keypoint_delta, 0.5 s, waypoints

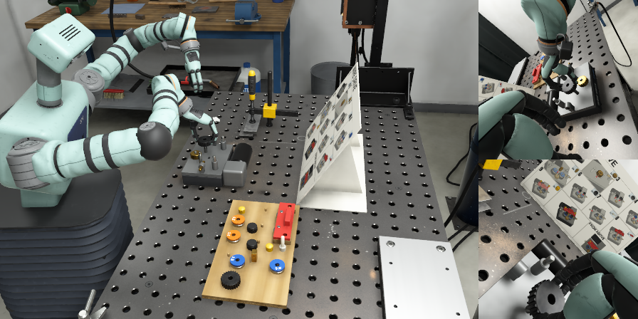R -145 715 1193, 0 100 1, 98 0 -20, 32, tips 13 16 104, 18 61 105, 3 60 105. L -181 622 1382, 0 100 0, -37 0 93, 35, tips 13 -16 104, 18 -63 105, 3 -63 105. Camera 814, -3 55 83, 100 5 0

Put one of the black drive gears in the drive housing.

R499509500515501497486501503t502519495i499486497m500494499 L500500500498500505501500496t500500500i500500499m500500500
